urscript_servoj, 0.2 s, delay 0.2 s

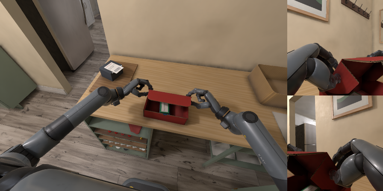R joints -1 45 -12 113 117 -27 -32, 541 -130 931, 22 85 -49, 79 14 60, 10, tips 17 37 121, 25 63 123, 6 62 123, -13 40 60. L joints 5 44 -20 113 109 -23 -26, 545 76 937, 17 -85 -50, -77 20 -61, 7, tips 17 -38 121, 25 -62 124, 6 -61 122, -13 -40 59. Torso joints 658. Base. Head 12 50. Camera 124 16 1408, 63 13 -77, 21 -98 0
servoj([-0.0178, 0.7911, -0.2139, 1.9654, 2.0430, -0.4635, -0.5657]) # right
rq_move(229) # right
set_thumb([0.017, 0.037, 0.121]) # right
set_index([0.025, 0.063, 0.123]) # right
set_middle([0.006, 0.062, 0.123]) # right
set_ring([-0.013, 0.040, 0.060]) # right
servoj([0.0892, 0.7651, -0.3510, 1.9796, 1.8961, -0.4049, -0.4486]) # left
rq_move(236) # left
set_thumb([0.017, -0.038, 0.121]) # left
set_index([0.025, -0.062, 0.124]) # left
set_middle([0.006, -0.061, 0.122]) # left
set_ring([-0.013, -0.040, 0.059]) # left
set_torso([0.658])
set_base([0.000, 0.000, 0.0000])
set_head([0.2071, 0.8731])

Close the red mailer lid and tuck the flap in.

servoj([-0.1211, 0.4911, -0.0512, 1.8587, 2.1378, -0.7287, -1.0753]) # right
rq_move(255) # right
set_thumb([0.017, 0.037, 0.122]) # right
set_index([0.025, 0.060, 0.124]) # right
set_middle([0.006, 0.060, 0.123]) # right
set_ring([-0.013, 0.042, 0.057]) # right
servoj([-0.0450, 0.4695, -0.1629, 1.8704, 2.0479, -0.6730, -1.0272]) # left
rq_move(225) # left
set_thumb([0.016, -0.033, 0.123]) # left
set_index([0.025, -0.063, 0.124]) # left
set_middle([0.006, -0.061, 0.124]) # left
set_ring([-0.013, -0.041, 0.058]) # left
